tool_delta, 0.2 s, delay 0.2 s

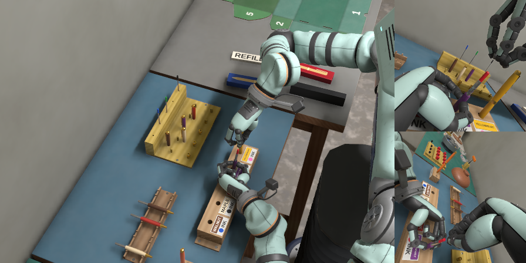R 96 996 754, -10 99 -4, -78 -10 -62, 0, tips 13 32 105, 17 40 105, 4 46 106. L 91 1084 759, 19 23 95, 98 -1 -20, 0, tips 15 -29 90, 16 -47 92, 5 -37 54. Base. Camera 1999, 0 78 62, 100 0 0

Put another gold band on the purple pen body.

R505497503500500500500t499505498i500501501m500495498 L500500500500500500499t501496499i501504498m500500500 B500500500
